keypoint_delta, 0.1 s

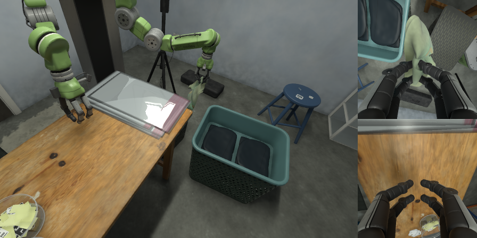R -311 517 453, 13 97 -21, 86 -22 -46, 14, tips 18 -15 147, 18 14 146, -18 14 146, -18 -15 147. L 204 638 929, 0 100 0, -97 0 24, 0, tips 20 6 147, 18 -9 148, -18 -7 149, -18 8 148. Camera 1304, 7 73 67, 100 -10 0

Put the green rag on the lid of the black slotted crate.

R501500500495500503503498499t500500500i500500500m500500500r500500499 L490554502496500501504500499t499466476i500548462m500548460r500452462
